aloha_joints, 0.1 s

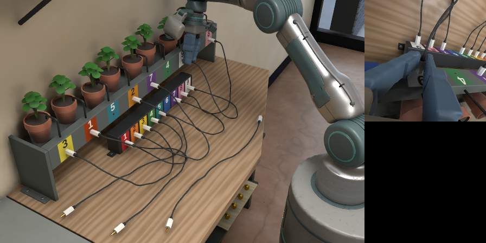R joints 27 49 54 15 85 -27, 660 -242 137, -1 30 -95, 4 95 30, 12. Torso joints 60. Base. Camera -8 1009 886, 39 -71 -58, -87 -49 1
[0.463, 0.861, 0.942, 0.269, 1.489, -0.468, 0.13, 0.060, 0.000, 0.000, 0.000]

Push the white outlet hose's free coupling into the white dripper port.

[0.462, 0.857, 0.945, 0.270, 1.479, -0.470, 0.00, 0.060, 0.000, 0.000, 0.000]
